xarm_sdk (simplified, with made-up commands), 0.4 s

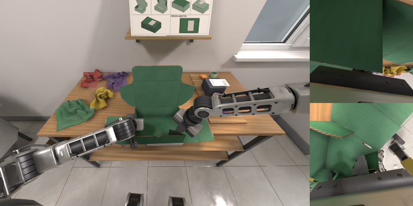R 382 -85 51, 6 27 -96, -64 -73 -24, 0. L 435 135 39, 66 6 -75, -8 100 0, 2. Base. Head 4 47. Camera 119 6 528, 68 5 -73, 7 -100 0
right.set_servo_cartesian([381.6, -85.2, 51.2, -166.0, 7.3, -39.8])
right.set_gripper_position(0)
left.set_servo_cartesian([434.7, 134.9, 39.2, -179.9, 41.7, -175.2])
left.set_gripper_position(18)
base.move(0.0, 0.0, 0.0)
head.move(4.0, 47.0)

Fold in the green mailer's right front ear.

right.set_servo_cartesian([362.6, -77.4, 73.6, -164.4, 7.3, -39.1])
left.set_servo_cartesian([433.0, 135.2, 31.3, -180.0, 40.7, -175.3])
left.set_gripper_position(0)
head.move(4.0, 46.9)
